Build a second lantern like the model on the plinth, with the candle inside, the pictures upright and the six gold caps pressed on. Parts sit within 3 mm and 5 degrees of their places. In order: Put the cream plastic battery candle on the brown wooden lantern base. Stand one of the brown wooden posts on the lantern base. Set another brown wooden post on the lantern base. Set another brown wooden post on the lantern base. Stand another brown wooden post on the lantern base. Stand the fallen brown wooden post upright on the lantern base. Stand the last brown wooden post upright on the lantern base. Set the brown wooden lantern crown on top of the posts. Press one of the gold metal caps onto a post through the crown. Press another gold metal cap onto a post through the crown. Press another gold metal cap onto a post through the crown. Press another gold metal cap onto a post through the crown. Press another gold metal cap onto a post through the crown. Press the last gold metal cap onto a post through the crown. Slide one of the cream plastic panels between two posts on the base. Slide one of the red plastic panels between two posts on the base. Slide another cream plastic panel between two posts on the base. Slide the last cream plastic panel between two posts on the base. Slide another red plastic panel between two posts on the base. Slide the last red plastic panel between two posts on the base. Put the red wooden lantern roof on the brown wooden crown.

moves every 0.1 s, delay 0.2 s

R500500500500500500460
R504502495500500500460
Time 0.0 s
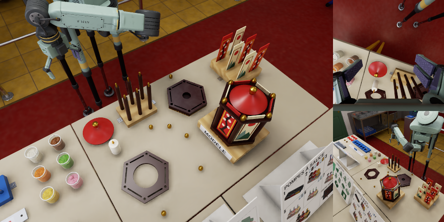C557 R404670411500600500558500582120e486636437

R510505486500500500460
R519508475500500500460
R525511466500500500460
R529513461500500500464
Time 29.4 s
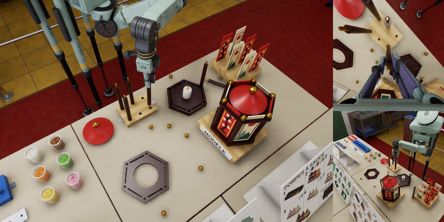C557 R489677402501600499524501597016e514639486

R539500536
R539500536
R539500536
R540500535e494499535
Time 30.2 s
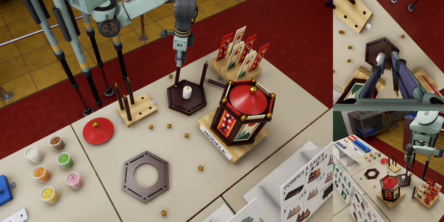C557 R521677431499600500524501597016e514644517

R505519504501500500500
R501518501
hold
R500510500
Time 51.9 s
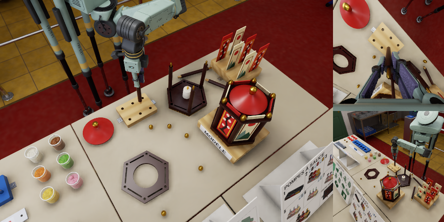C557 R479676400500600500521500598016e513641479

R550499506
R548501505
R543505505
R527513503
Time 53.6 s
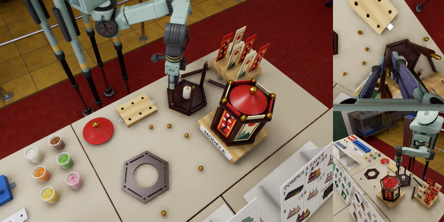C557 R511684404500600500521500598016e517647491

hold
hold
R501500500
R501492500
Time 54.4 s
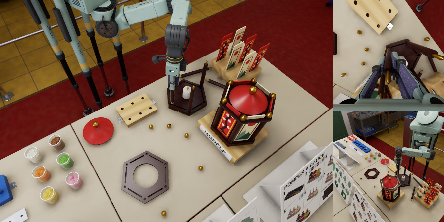C557 R512684404500600500521500598016e517645491

hold
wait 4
R501508500
R501515500
R501520500
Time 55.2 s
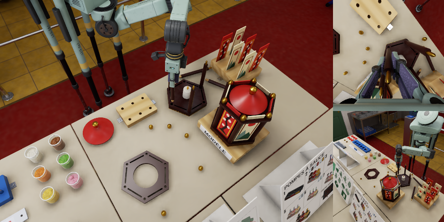C557 R512681404500600500521500598016e516644491

R500517500
R500511500
hold
hold
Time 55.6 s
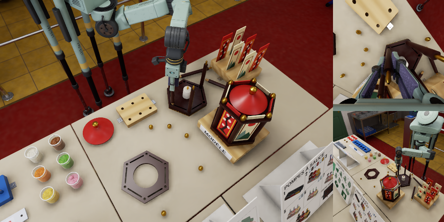C557 R512687404500600500521500598016e517647491

R501499500
R501491500
R501484500
R499481501
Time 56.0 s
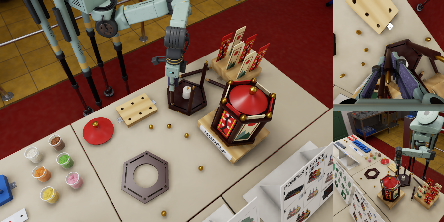C557 R512687404500600500521500598016e517647491

R499488500
hold
hold
hold
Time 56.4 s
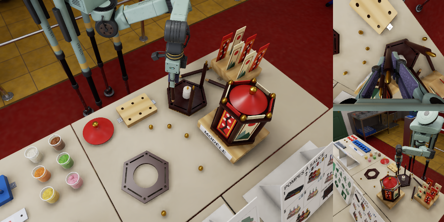C557 R512681404500600500521500598016e516644491

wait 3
R501507500
R501515500
R501519500
R501518500
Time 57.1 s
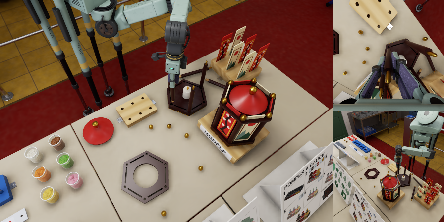C557 R512682404500600500521500598016e516645491

R500511500
hold
hold
hold
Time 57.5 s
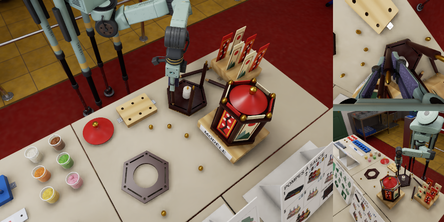C557 R512687404501600500521500598016e518647491

R501498500
R501491500
R500484500
R499481500
R500488500
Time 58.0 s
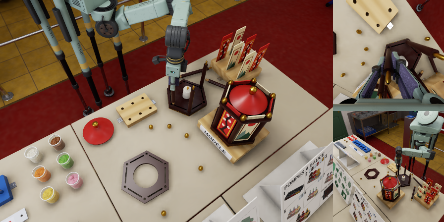C557 R512685404500600500521500598016e517647491

hold
R500500500
hold
hold
hold
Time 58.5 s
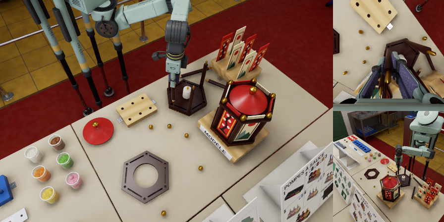C557 R512681404500600500521500598016e516644490

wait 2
R499507501
R498514501
R498519501
R499517500
R500511501
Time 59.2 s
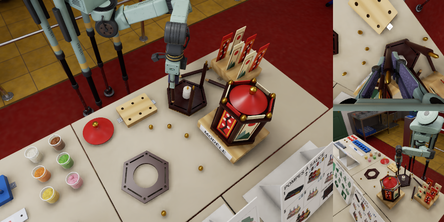C557 R512683404500600500521500598016e517646491

hold
hold
hold
R501498500
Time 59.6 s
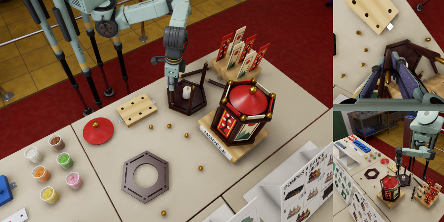C557 R511687404501600499521500598016e518647492

R501490500
R500483500
R499482500
R500488500
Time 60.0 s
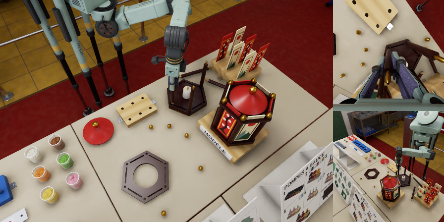C557 R512686404500600500521500598016e517647491

hold
hold
hold
hold
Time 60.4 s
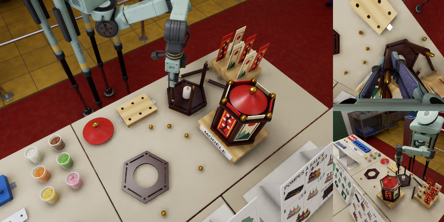C557 R512680404500600500521500598016e516644491

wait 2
R500505499500500501500
R500509499500500502500
R500511499500500502500
R500510499499500502500
R500506500
R500503500
